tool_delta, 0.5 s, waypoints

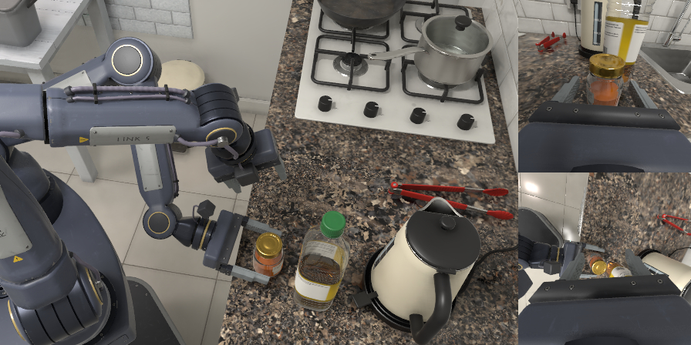R 11 668 483, 28 94 20, 94 -31 13, 76. L 34 828 410, 95 17 -26, -26 0 -97, 92. Camera 869, 1 80 60, 100 -2 0

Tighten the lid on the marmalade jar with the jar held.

R500500500 L502500427500500500500
